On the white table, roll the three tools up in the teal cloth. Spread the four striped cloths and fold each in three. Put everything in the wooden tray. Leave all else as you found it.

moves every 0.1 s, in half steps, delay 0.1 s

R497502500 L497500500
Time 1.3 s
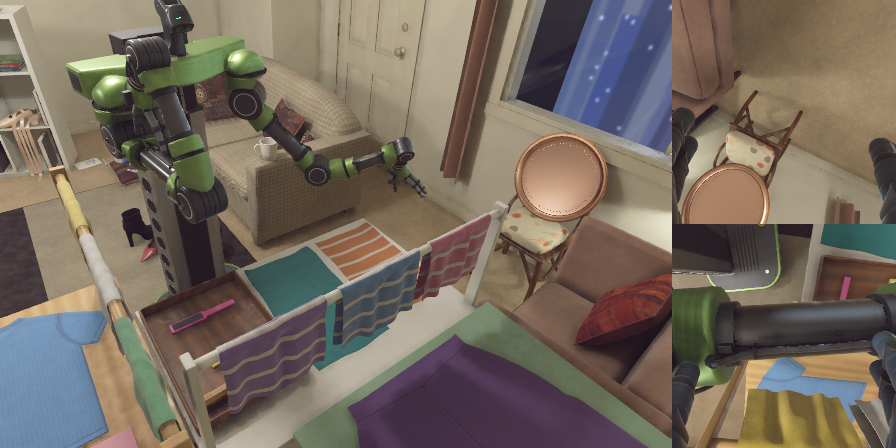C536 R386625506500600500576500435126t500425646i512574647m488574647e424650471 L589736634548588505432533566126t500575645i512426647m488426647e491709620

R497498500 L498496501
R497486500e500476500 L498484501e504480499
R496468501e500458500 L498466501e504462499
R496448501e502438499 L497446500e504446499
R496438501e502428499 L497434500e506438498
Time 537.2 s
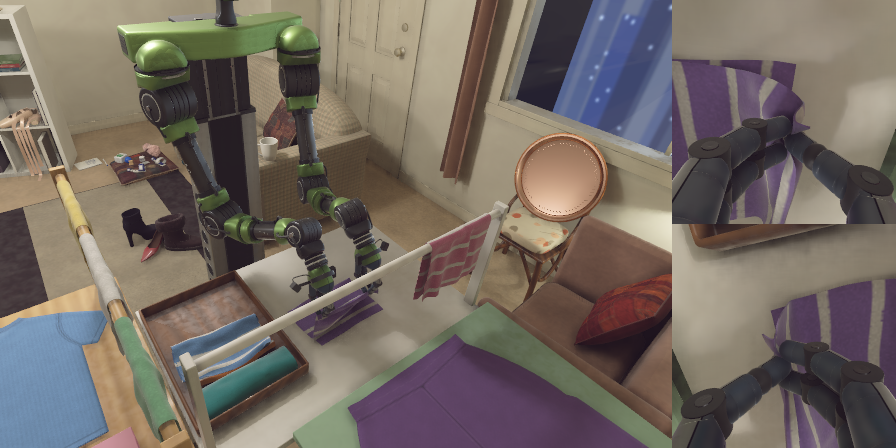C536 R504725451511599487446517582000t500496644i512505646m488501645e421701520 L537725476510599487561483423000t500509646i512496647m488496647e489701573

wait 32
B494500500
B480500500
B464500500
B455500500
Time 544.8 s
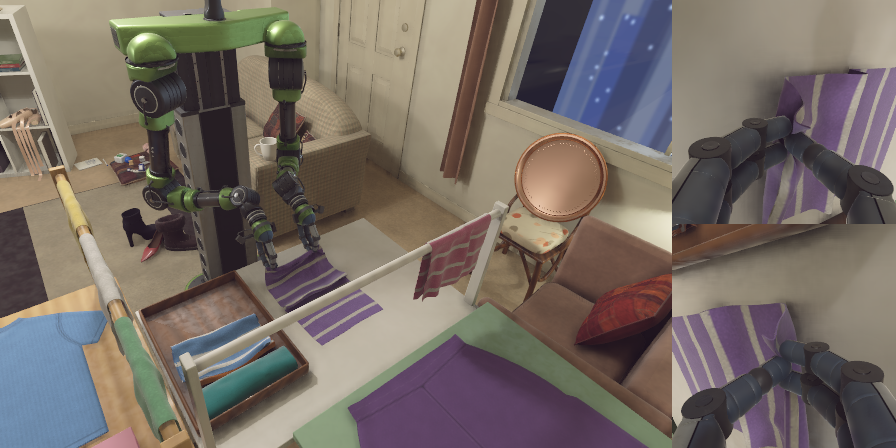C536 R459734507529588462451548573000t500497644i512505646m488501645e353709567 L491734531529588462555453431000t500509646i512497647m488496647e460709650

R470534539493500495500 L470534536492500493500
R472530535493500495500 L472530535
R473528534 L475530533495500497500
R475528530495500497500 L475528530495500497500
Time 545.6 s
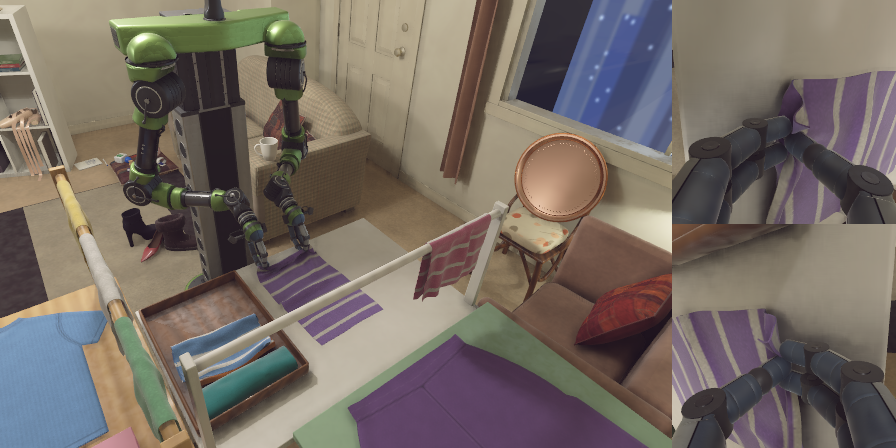C536 R451742516533584457453554570000t500497644i512505647m488501645e340705566 L483742541532584457553446434000t500509646i512497647m488496647e466705662

hold
L498504501
hold
hold
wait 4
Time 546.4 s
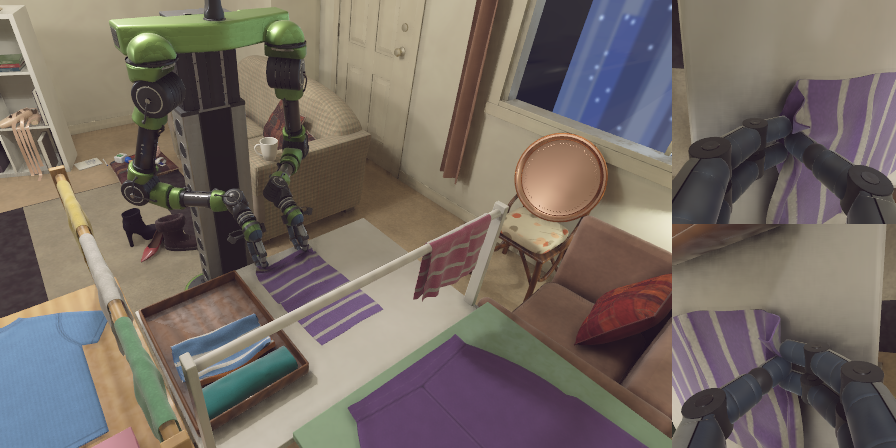C536 R451743517533584457453554570000t500497644i512505647m488501645e339704566 L483743541533584457552446434000t500509646i512497647m488496647e466704662

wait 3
R500502500501500502500
R500502500502500503500t500518490i500484492 L499502498502500503500m500518491
R500500500507500505500t500512493i500489494m500493496 L499502498507500505500t500483491i500511494m500512493
R500500500509502505500t500502499i500497498m500501500 L499500498508500507500t500493496i500502498m500503497
R500500500511502507500t500490501i500507500m500511501 L500500500511500507500t500504499i500491500m500492499
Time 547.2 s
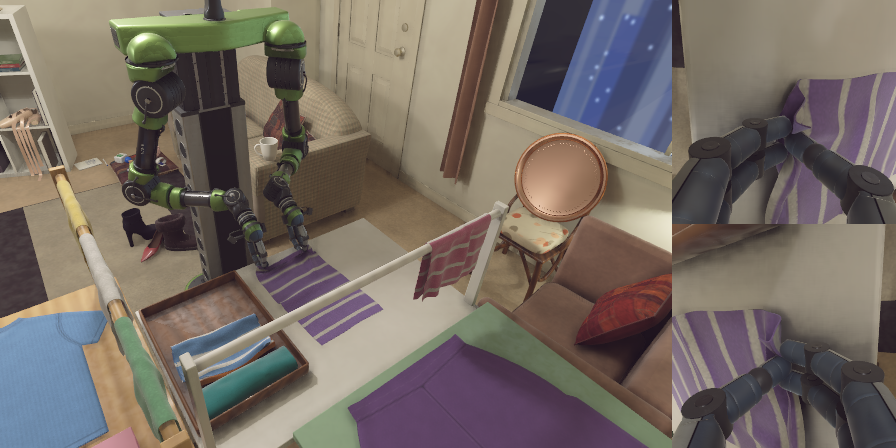C536 R451743517531585459452552571000t500497644i512506646m488502645e340705566 L483743541531585459553448433000t500509646i512496647m488496647e466705662

R500500500511502507500t500492502i500504500m500507501 L500500500511500507500t500502500i500494500m500495500
R500502500511502507500t500486501i500510500m500511501 L500500500511500507500t500509500i500488500m500488500
R500502500512502508500t500494501i500504500m500505501 L500500500512500508500t500505501i500494501m500494501
R500502500516500510500t500494500i500506500m500507500 L500502500514500512500t500506500i500494500m500493500
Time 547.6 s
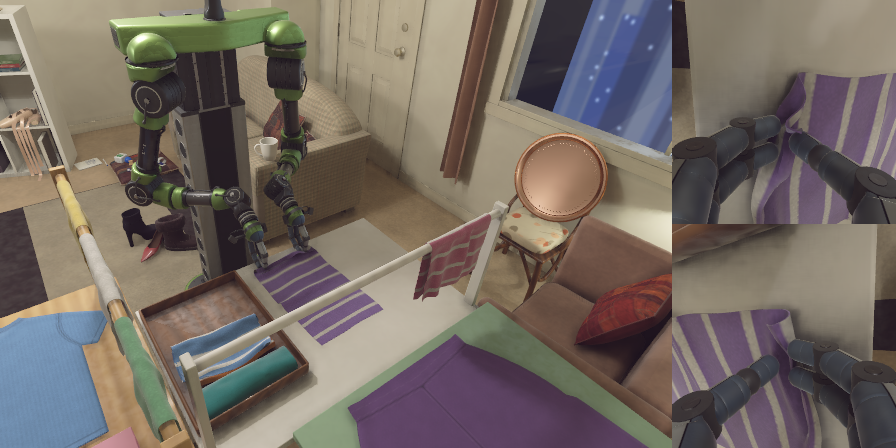C536 R451743517527589464451545575012t500484645i512514646m488513646e343706567 L483743541528589464556455430013t500515645i512486646m488486646e464706659

R500502500520500515500t500497500i500504500m500505500 L500502500520500515500t500504500i500496500m500496500
R500504500524500517500t500496500i500504500m500505500 L500504500524500517500i500496500m500496500
R500504500525500519500t500496500i500504500m500504500 L500504500525500519500t500504500i500496500m500496500
R498508501526500520500m500503500 L500508500526500520500
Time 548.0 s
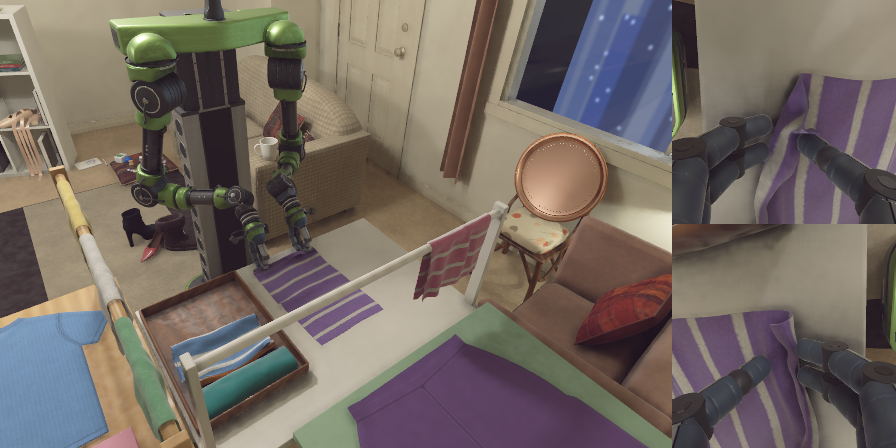C536 R451743517520594473448534579020t500481646i512518646m488518647e347707568 L483743541521594473559466426020t500519645i512482647m488482646e462707656

R500508503526500520500t500497500i500504500m500504500 L498508501526500520500t500503500i500497500m500497500
R497508505526500520500 L497508505526500520500
R493508511525500519500t500498500i500503500m500503500 L492508509525500519500t500502500i500497500m500497500
R488506517521500517500t500498500 L487506516521500517500t500502500m500498500
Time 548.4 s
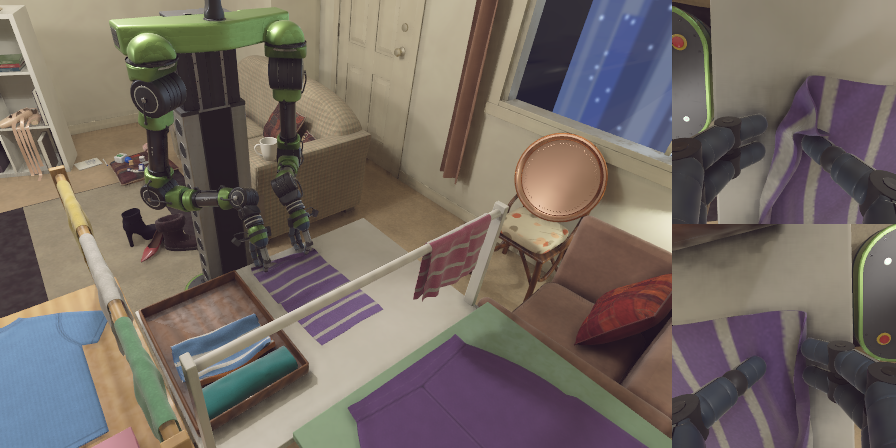C536 R450744518508599489446514583028t500477646i512522646m488522647e356709567 L482744542509599489562486423027t500523645i512478647m488478646e460709646

R481504525518500514500 L481504525518500514500
R478502530513500510500 L478502530513500510500
R475502533 L475502533509500505500
R473502537505500503500 L473502534505500503500
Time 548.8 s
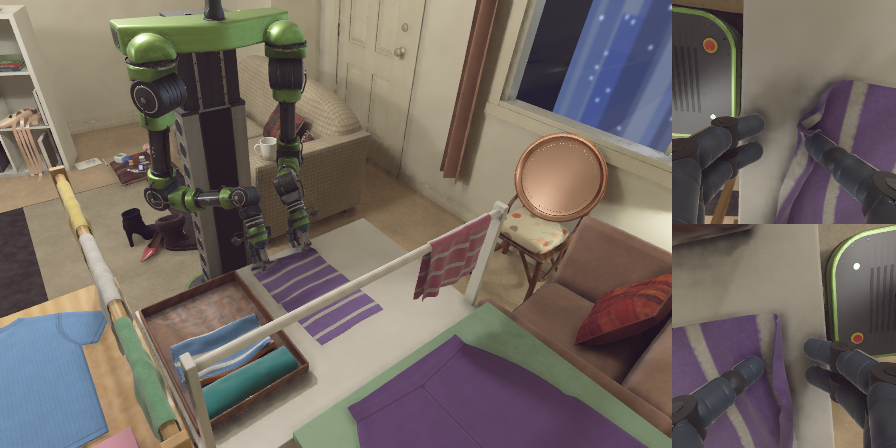C536 R447745522502600497445504583031t500476646i512523646m488523647e357709567 L479745546502600497562496422030t500524645i512477647m488477646e460709646

R472502535504500502500 L473502537504500502500
R473502537504500502500 L473502537502500503500
R473502537502500503500 L473502537502500503500
R476498534502500503500 L473500534502500503500
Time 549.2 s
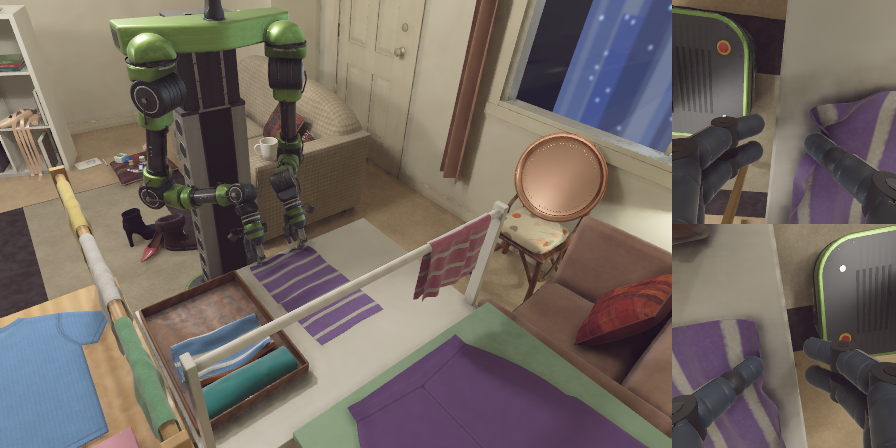C536 R443745528501600499445501583031t500476646i512523646m488523647e352708567 L474745552501600499562499422030t500524645i512477647m488477646e461708651

R475492533 L475494533
R475480530 L476480531
R477470529 L478468530
R483468524 L483466524
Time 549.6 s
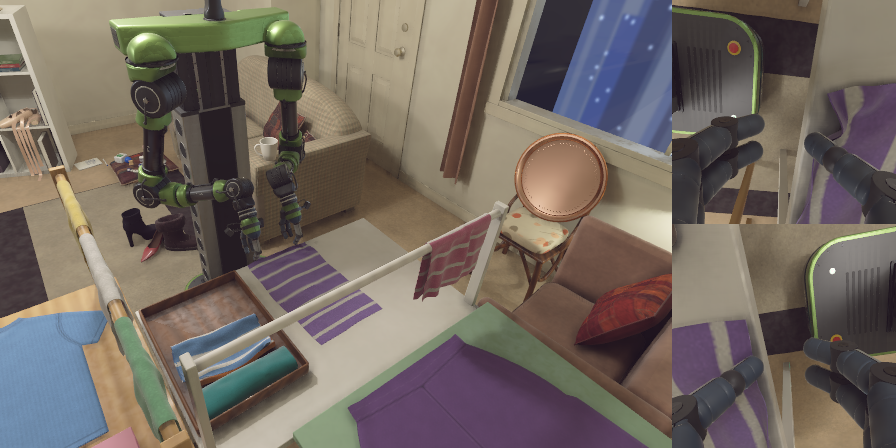C536 R439742533500600500445500583031t500476646i512523646m488523647e347707567 L471742557500600500562500422030t500524645i512477647m488477646e463707655

R490472516 L488472514
R495482507 L495484507
R500490500 L500490500
R505494496 L503494498
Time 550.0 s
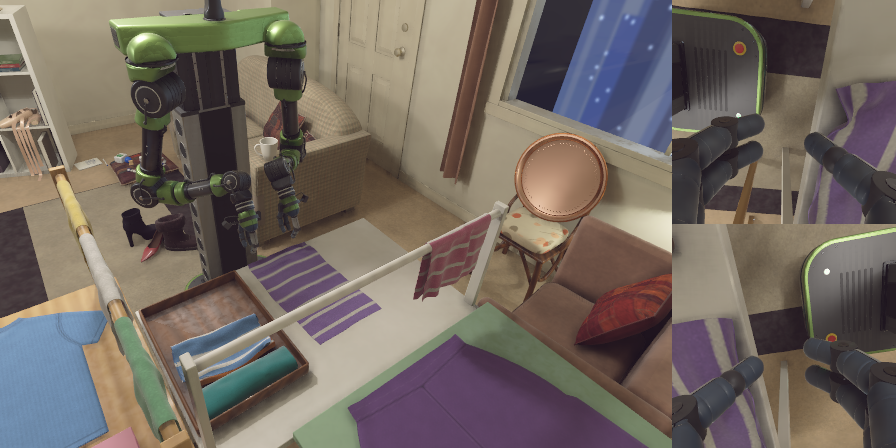C536 R437738534500600500445500583031t500476646i512523646m488523647e347707566 L469738559500600500562500422030t500524645i512477647m488477646e463707655

R506496495 L506496495
hold
hold
hold
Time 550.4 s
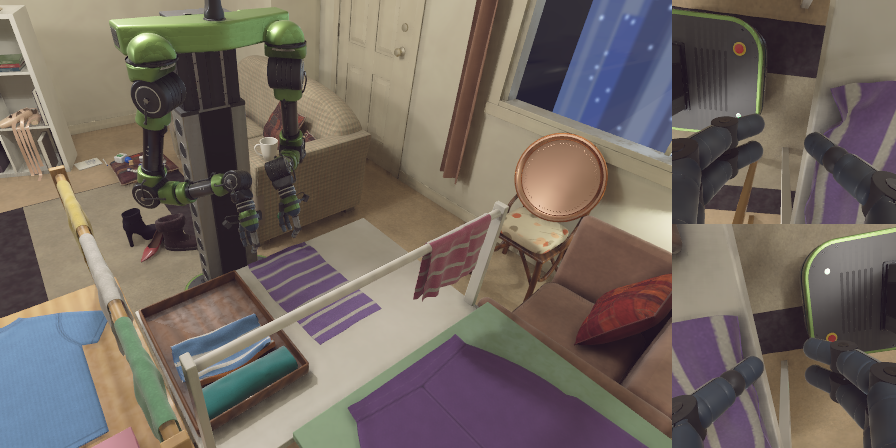C536 R438737534500600500445500583031t500476646i512523646m488523647e348707566 L470738558500600500562500422030t500524645i512477647m488477646e463707655

hold
R502500496i500501500m500501500 L502500496t500501500i500499500m500499500
R505500491 L505498491
R510498487 L510498487
R513498484t500499500 L513498484
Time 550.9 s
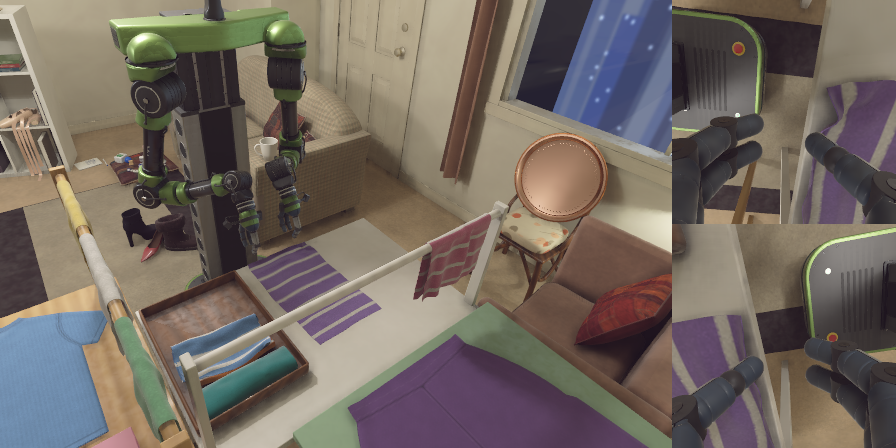C536 R439737533500600500445500583031t500476646i512524647m488524647e349708567 L471737557500600500562500422032t500525645i512476647m488476647e462708653

R516498482 L516498482
R518498478 L519498479
R521498475 L521498475
R522498473i500501500m500501500 L523498474t500501500i500499500m500499500
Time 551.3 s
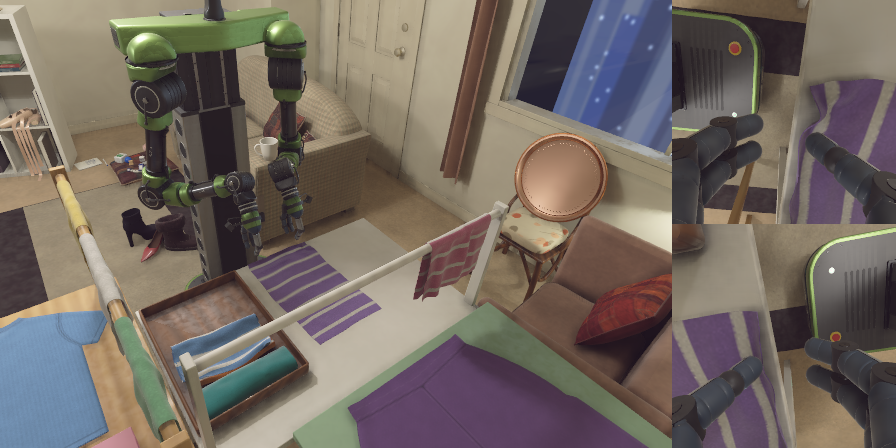C536 R442736529500600500445500583032t500475646i512524647m488524647e354709566 L474737553500600500562500422032t500525645i512476647m488476647e461709649

R525498470 L523498471500498500500
R526498469500498500500 L526498469
R531498465 L528498465
R531498462t500499500 L531498462
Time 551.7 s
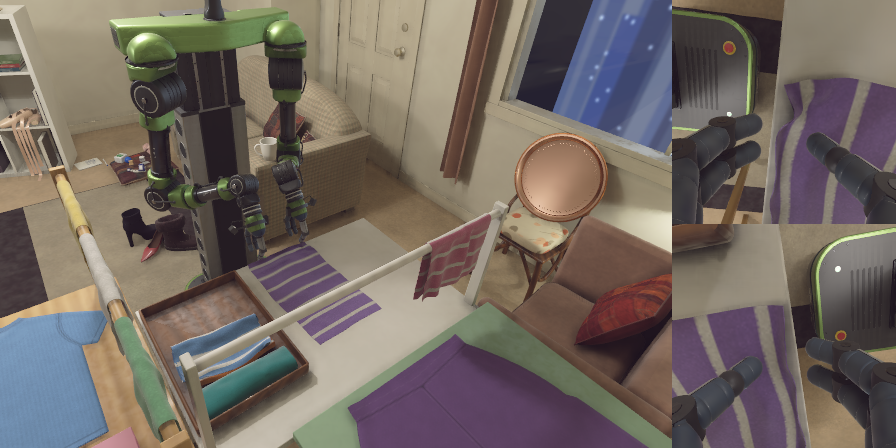C536 R446736524500600500444500583033t500475646i512525647m488525647e360710566 L478736548500600500563500422034t500526645i512475647m488475647e460710643

R536498459 L535500460
R536498456 L536500456
R540500453 L541498452
R541498449i500501500m500501500 L541498449t500501500i500499500m500499500
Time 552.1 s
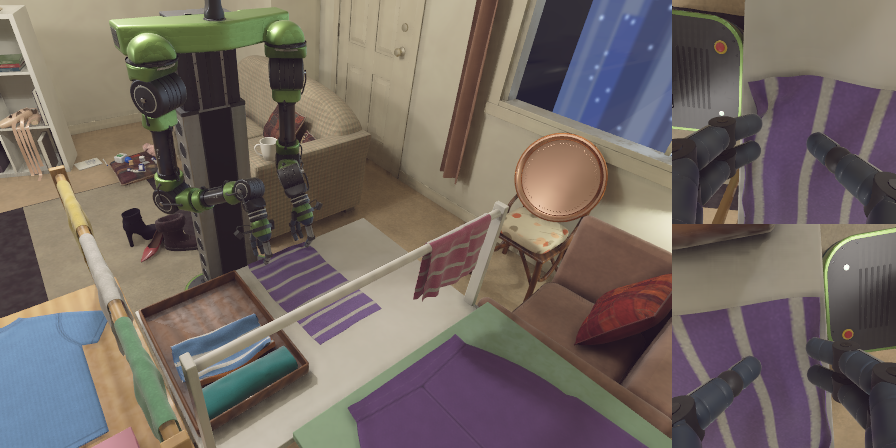C536 R452735517500600500444500583034t500474646i512525647m488525647e368711563 L484736541500600500563500422034t500526645i512475647m488475647e460711635

R546498446 L545498447
R548498441 L546500443
R551500439 L551500439
R551500436t500499500 L554500436
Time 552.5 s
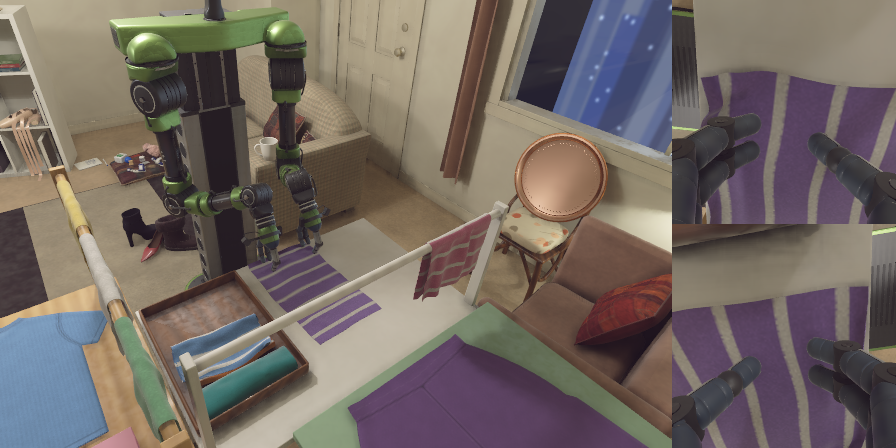C536 R460735508500600500444499583035t500474646i512526647m488526647e378711559 L492735532500600500563501422035t500527646i512474647m488474647e462711625

R555500431 L556498432
R558500428 L558498428
R563500425 L563498425
R565500421t500499500i500501500m500501500 L566500419t500501500i500499500m500499500
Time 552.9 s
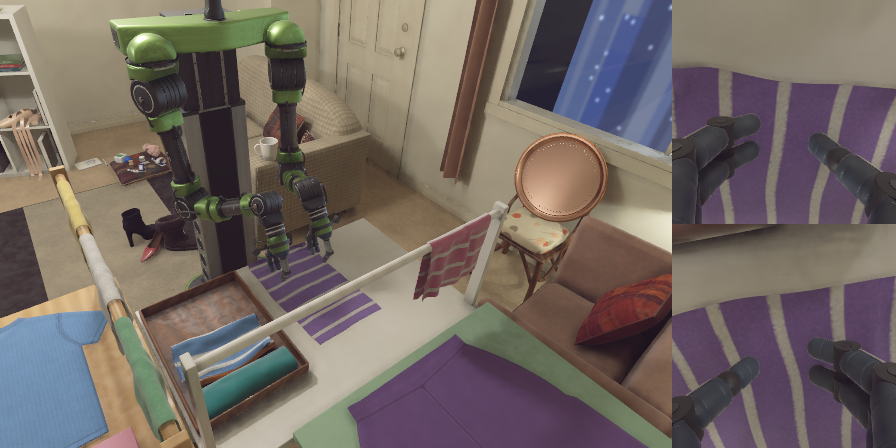C536 R469735497499600500444499583036t500473646i512526647m488526647e389709552 L501735521499600500563501422036t500527646i512474647m488474647e466710612

R569498417 L569500417
R571498413 L571500413
R575498408 L574498410
R577500403m500501500 L578498405499498498500i500499500m500499500
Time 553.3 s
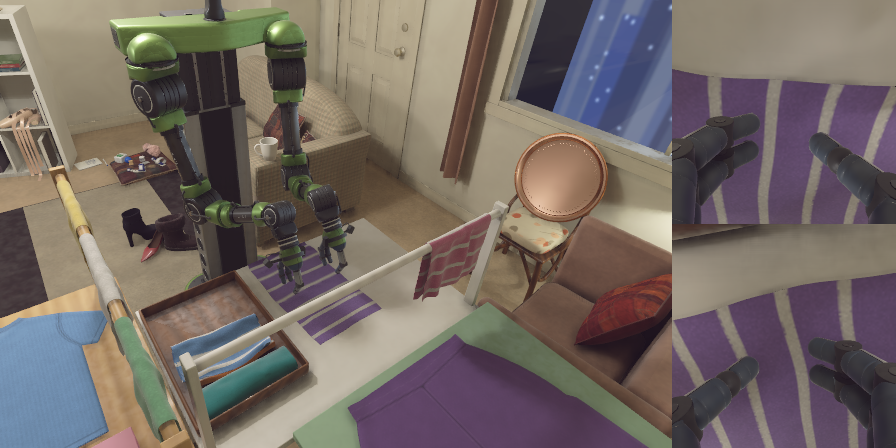C536 R481735483499600500444499583038t500472646i512527647m488527647e402705543 L513735507499600501563501422037t500528646i512474647m488474647e473706598

R581500400499498498500 L583500401
R584500397 L584500397
R589498391 L589500394
R589498391t500499500i500501500 L588498392t500501500
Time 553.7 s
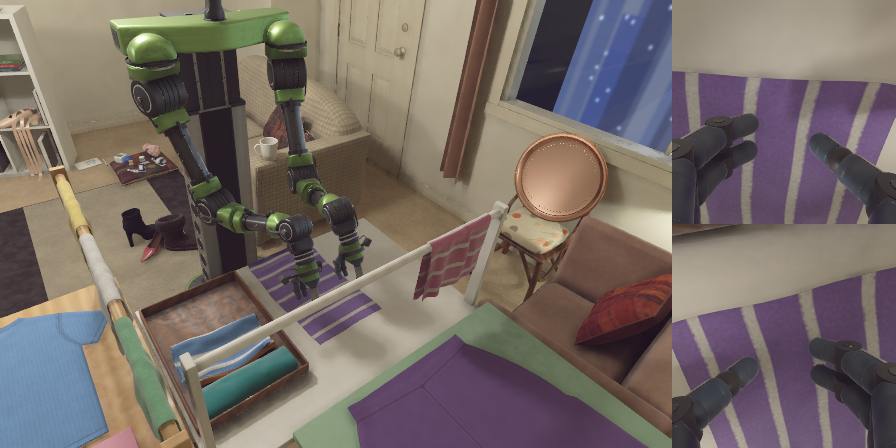C536 R495735466499600501444499583038t500472646i512527647m488527647e416696531 L526735491500600501564501423038t500528646i512473647m488473647e481697582

R578498402 L579498404
R563498422 L563498422
R538498452 L540498453
L518498478
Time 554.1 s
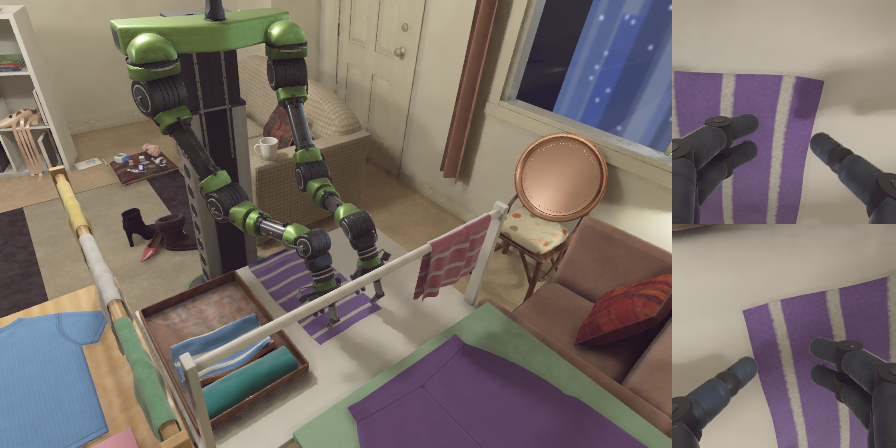C536 R506735452499600501443499582039t500471646i512527647m488527647e428683520 L538735477500600501564501423039t500529646i512473647m488473647e489685569

R505500493
R500500500
hold
hold
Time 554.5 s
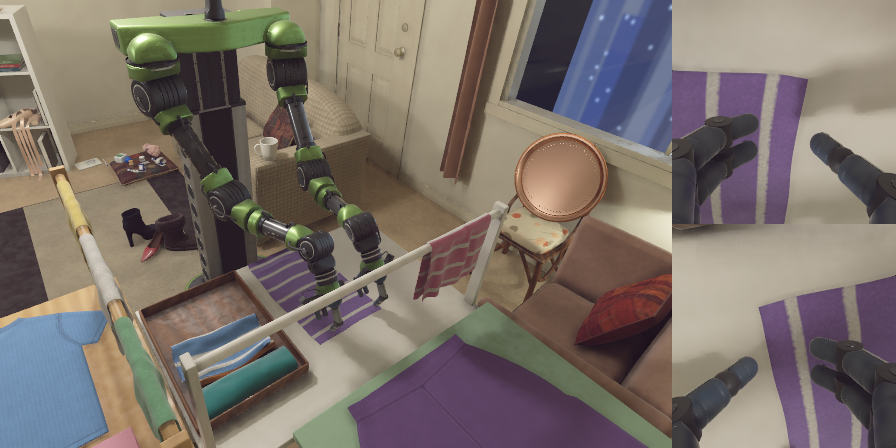C536 R507735451500600500443500583039t500471646i512527647m488527647e428682519 L539735476500600500564500423039t500529646i512473647m488473647e490684568

hold
R500510503 L498510501
R498518504 L497518502
R499530506501502502500 L497530505501502502500
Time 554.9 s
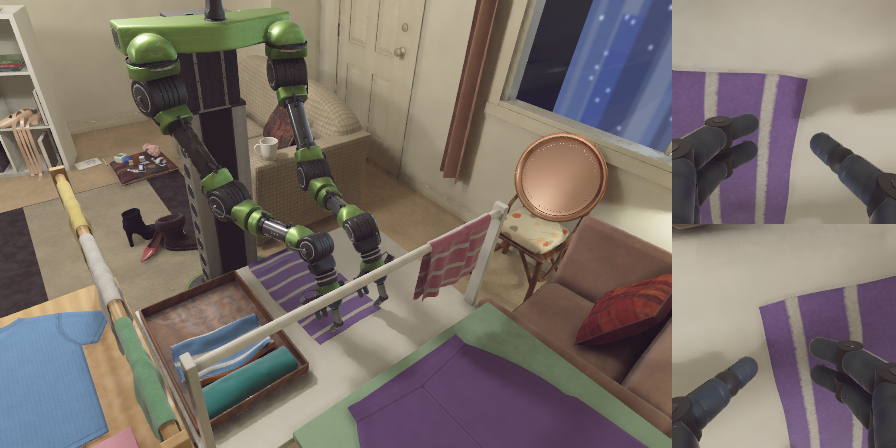C536 R507736452500600500444500583039t500471646i512527647m488527647e428682519 L539736476500600500564500423039t500529646i512473647m488473647e490684568

R499538506 L497538505
R499538506502502503500 L497540505502502503500
R499538506504502502500 L498538507504502502500
R499532506 L498530504
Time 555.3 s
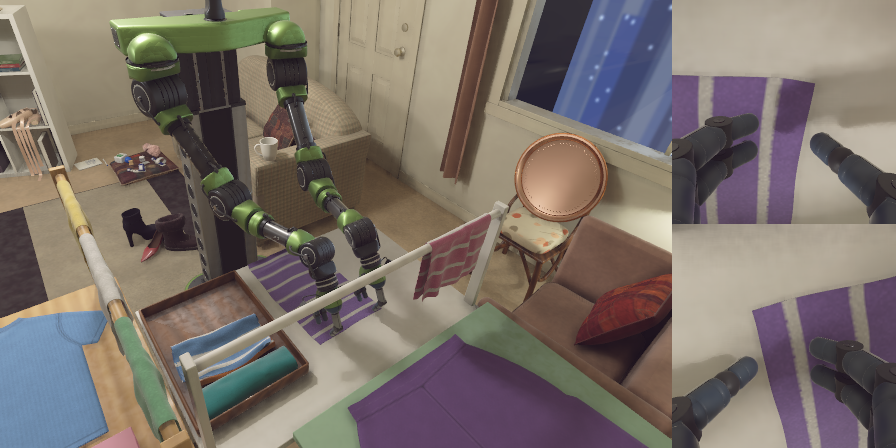C536 R507742452498600501444498583039t500471646i512527647m488527647e429681519 L538742477499600501563502422039t500529646i512473647m488473647e490684568

R500526503 L498526504
R498520501 L498522501
R500516500 L498518501
R498514501 L498512501
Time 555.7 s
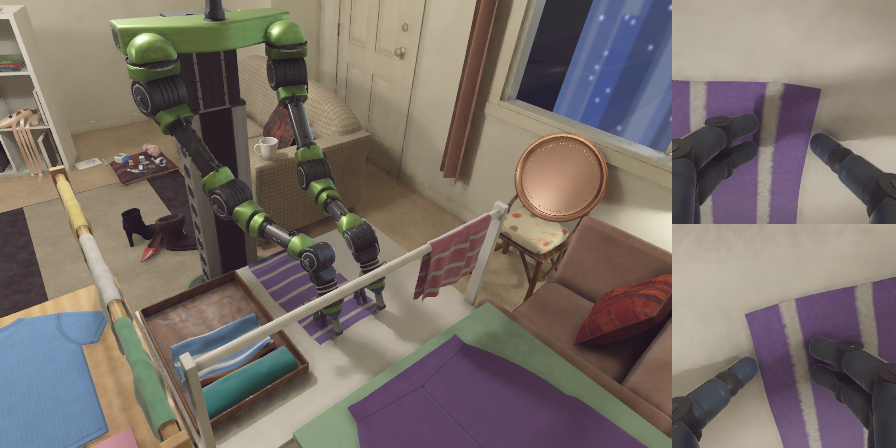C536 R507745452498600502445497583039t500471646i512527647m488527647e430680518 L538746477499600502562503422039t500529646i512473647m488473647e490684568

L498508501
hold
hold
hold
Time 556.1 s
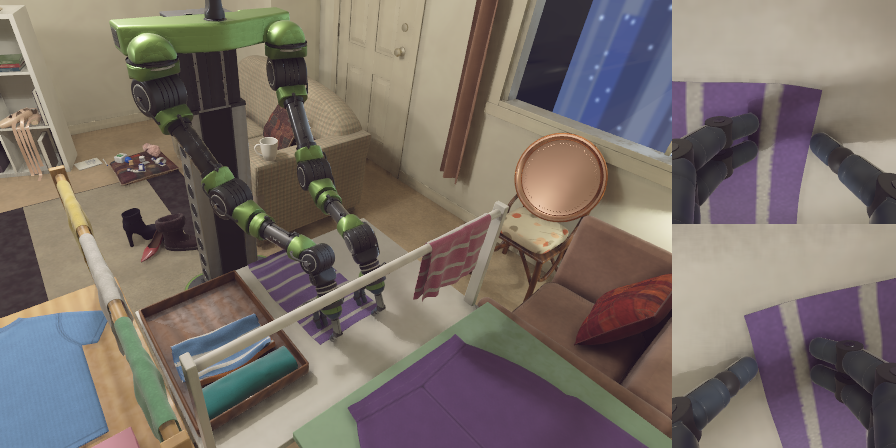C536 R507746452499600502445498583039t500471646i512527647m488527647e430680518 L538746477499600502562502422039t500528645i512473647m488473647e490684568

Rt500506500i500495500m500495500 Lt500495500i500506500m500505500
hold
Ri500495500m500495500 Lt500495500m500505500
Rt500506500i500495500m500495500 Lt500495500i500506500m500505500
Rt500506500i500495500m500495500 Lt500495500i500506500m500505500
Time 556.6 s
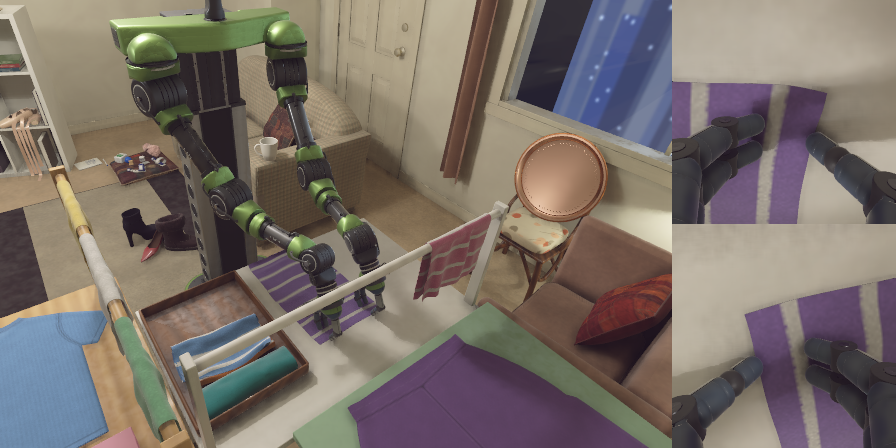C536 R507746452499600502445498583030t500476646i512522647m488522647e430680518 L538746477499600502562502422030t500524645i512478647m488478647e490684568

Rt500506500i500495500m500495500 Lt500495500i500506500m500505500
Rt500506500i500495500m500495500 Lt500495500i500506500m500505500
Rt500506500i500495500m500495500 Lt500495500i500506500m500505500
Rt500506500i500495500m500495500 Lt500495500i500506500m500506500
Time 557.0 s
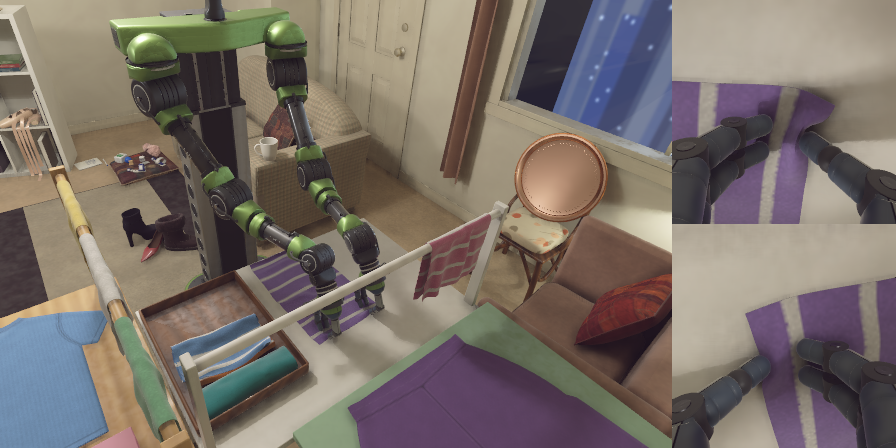C536 R507746452499600502445498583017t500483646i512517647m488516647e430680518 L538746477499600502562502422018t500519645i512484647m488483647e490684568

Rt500506500i500495500m500495500 Lt500495500i500506500m500506500
Rt500506500i500495500m500494500 Lt500495500i500506500m500506500
Rt500506500i500495500m500494500 Lt500495500i500506500m500506500
Rt500506500i500494500m500494500 Lt500495500i500506500m500506500
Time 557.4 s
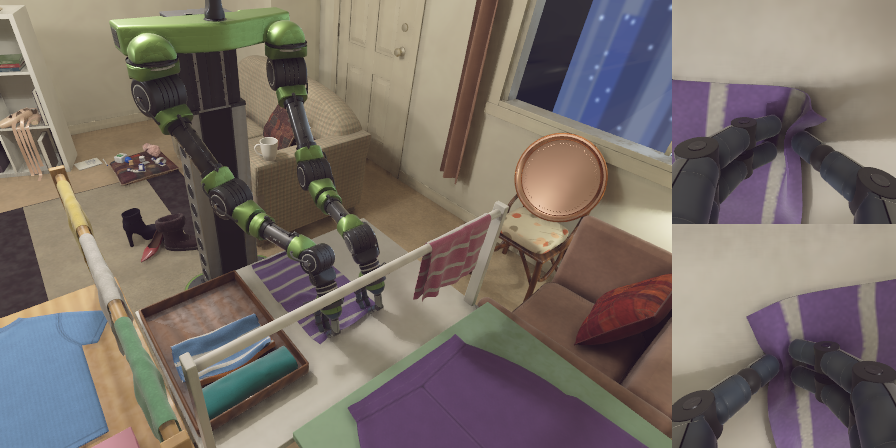C536 R507746452499600502445498583004t500489646i512511647m488510647e430680518 L538746477499600502562503422006t500513645i512491647m488489647e490684568

Rt500506500i500494500m500494500 Lt500495500i500506500m500506500
Rt500506500i500494500m500494500 Lt500495500i500506500m500506500
Rt500506499i500493499m500493499 Lt500494499i500506499m500506499
Rt500504498i500496498m500496498 Lt500494499m500506499
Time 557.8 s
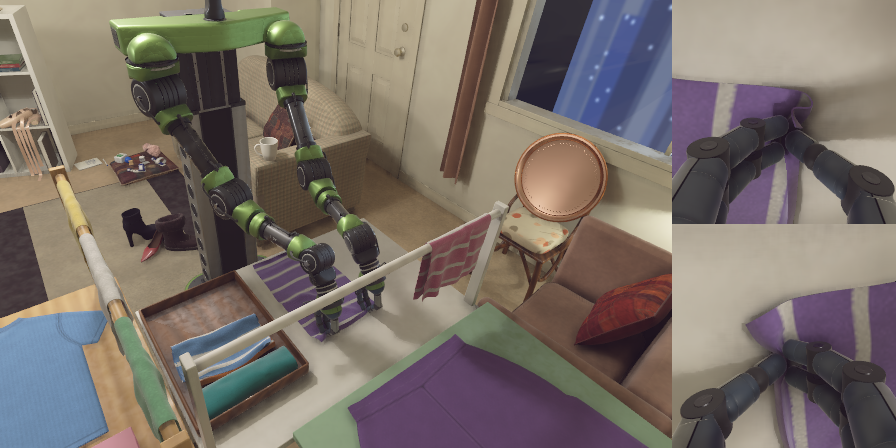C536 R507746452499600502445497583000t500493647i512508648m488507648e430680518 L538746477499600502562502422000t500510646i512495648m488494648e490683568

Rt500513494i500490495m500489495 Lt500494498i500506498m500505498
Rt500520489i500484492m500483492 Lt500487494i500511495m500511495
R498506501t500525486i500480490m500479490 Lt500479488i500517491m500518491
Rm500480490 Lt500477487i500518490m500519490
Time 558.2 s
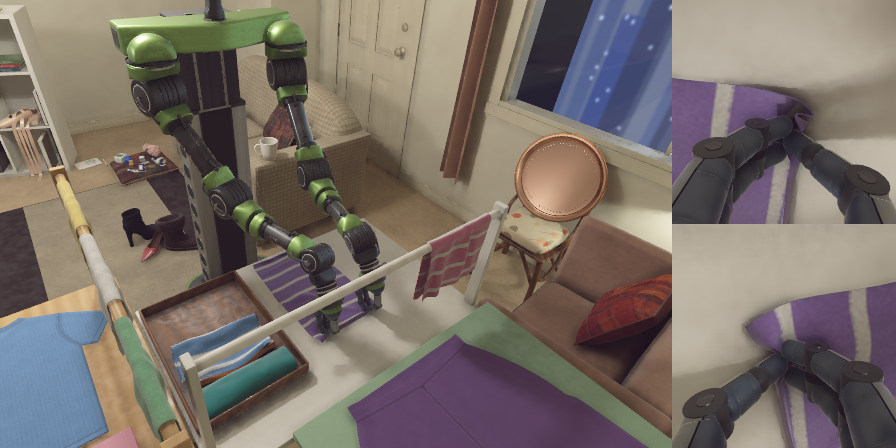C536 R507746452499600502445497583000t500495646i512506647m488506648e430679518 L538746477499600502562502422000t500508646i512498647m488496648e490684568

Lt500480489
hold
Lm500515492
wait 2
R497500502497500500500 L500500503499500498500
R497496502496500498500 L498494504496500498500
R495486504493500495500 L497486505493500495500
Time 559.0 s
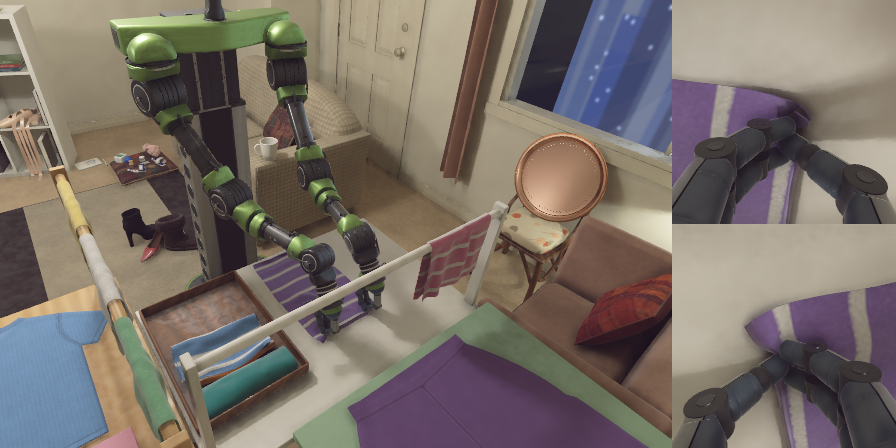C536 R507746453499600502445498583000t500495646i512505647m488506648e429680519 L538746477499600502562502422000t500504644i512500646m488499646e490684568

R493476508492502493500 L493476508492500493500
R490466510489500493500 L492466512489500493500t500483490
R488460514488500492500 L488460514488500492500
R483456521484500490500 L483456521486500488500
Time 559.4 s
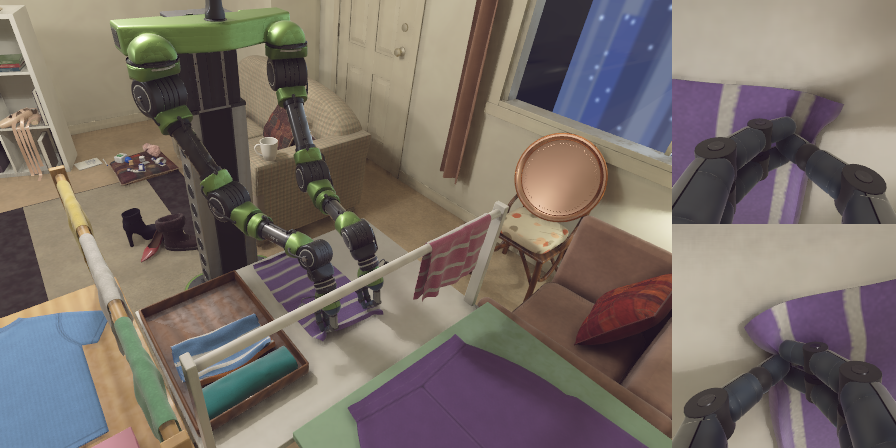C536 R506742453502600497445503583000t500496646i512505647m488505648e425686522 L537742478502600497562496422000t500503644i512500646m488500646e487689573

R478454527483500488500 L477454526484500487500
R472452535482500486500t500522487 L471452534482500486500t500502501i500497500m500497500
R467456539484500487500 L469456538483500488500
R474468531488500492500 L475468530488500492500t500498500i500500499m500500499
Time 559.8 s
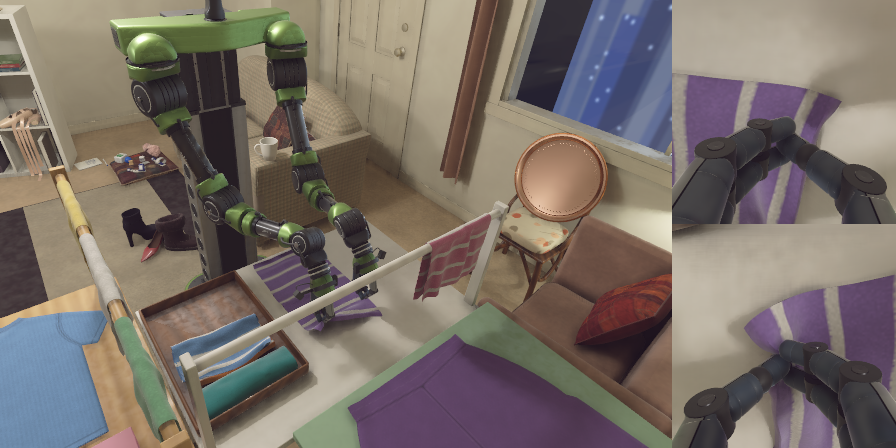C536 R503734457509599488446515583000t500496646i512505647m488505648e417694530 L534734482509599488562485423000t500505645i512498647m488498646e482697582

R484484518493500495500 L486484518493500495500t500494497i500505497m500505497
R495496507 Lt500497499i500502499m500502499
Lt500501500i500500499m500501500
Lt500501500
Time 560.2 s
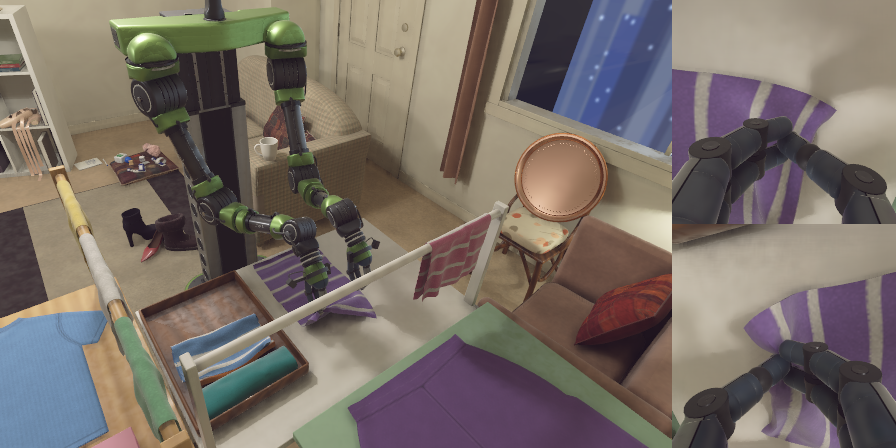C536 R501731460512598484446520582000t500496646i512505647m488505648e415697532 L532731485512598484561480423000t500504645i512497646m488497646e480699585

Lm500501500
Lt500499499m500501499
Li500501500
L498500501
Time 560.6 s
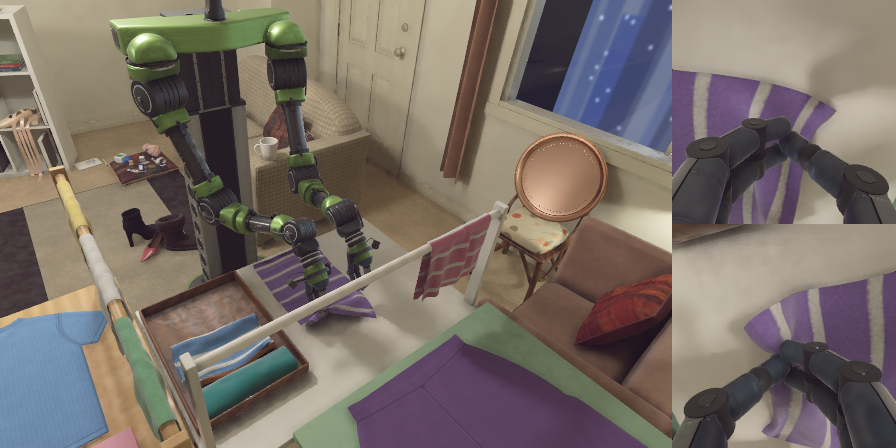C536 R501731460512598484446520582000t500496646i512505647m488505648e415697532 L532731485512598484561480423000t500505644i512497646m488497646e480699585

L498500501
Lt500499500
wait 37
R502504499 L500500500
R503508495501500502500 L503502498503500500500
R508512491505500503500 L507504492505500503500t500502500i500499500m500498500
